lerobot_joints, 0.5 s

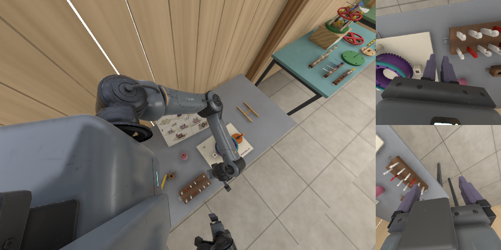R joints -29 7 -12 132 1 -103 13, 254 -196 220, 0 0 -100, 0 -100 0, 94. L joints 53 17 -98 90 -70 -35 -104, 332 45 117, 0 0 -100, -99 -12 0, 17. Torso joints 666. Base. Head 80 68. Camera 170 56 954, 6 37 -93, 98 -17 0
{"right_j1.pos": -28.7, "right_j2.pos": 7.0, "right_j3.pos": -11.9, "right_j4.pos": 132.4, "right_j5.pos": 1.3, "right_j6.pos": -103.0, "right_j7.pos": 12.5, "right_grip.pos": 100, "left_j1.pos": 53.5, "left_j2.pos": 17.5, "left_j3.pos": -97.7, "left_j4.pos": 90.2, "left_j5.pos": -70.0, "left_j6.pos": -34.9, "left_j7.pos": -104.3, "left_grip.pos": 18, "t1.pos": 666.1, "forward.pos": 0.0, "left.pos": 0.0, "turn_left.pos": 0.0, "pan.pos": 80.0, "tilt.pos": 68.1}

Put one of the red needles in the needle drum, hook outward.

{"right_j1.pos": -28.7, "right_j2.pos": 7.0, "right_j3.pos": -12.0, "right_j4.pos": 132.3, "right_j5.pos": 1.3, "right_j6.pos": -102.8, "right_j7.pos": 12.6, "right_grip.pos": 100, "left_j1.pos": 47.3, "left_j2.pos": 13.5, "left_j3.pos": -101.6, "left_j4.pos": 95.9, "left_j5.pos": -71.5, "left_j6.pos": -43.3, "left_j7.pos": -76.1, "left_grip.pos": 18, "t1.pos": 667.0, "forward.pos": 0.1, "left.pos": 0.0, "turn_left.pos": 0.0, "pan.pos": 80.0, "tilt.pos": 68.1}
